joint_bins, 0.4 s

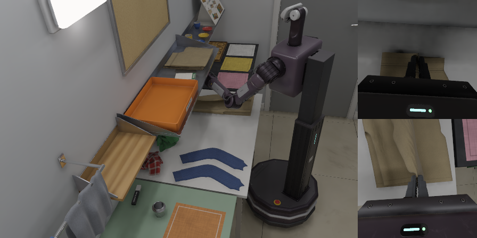R joints -3 28 -44 135 -21 -90 43, 343 -37 111, 45 12 -89, 48 -87 13, 3. L joints 35 12 -30 68 9 -75 43, 697 223 77, 48 30 -83, 48 -88 -4, 6. Torso joints 765. Base. Camera -730 1584 1324, 61 -53 -59, -70 -71 -8

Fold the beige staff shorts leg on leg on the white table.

76 106 193 118 120 170 79 0 137 120 118 105 131 136 132 16 128 128 128 128
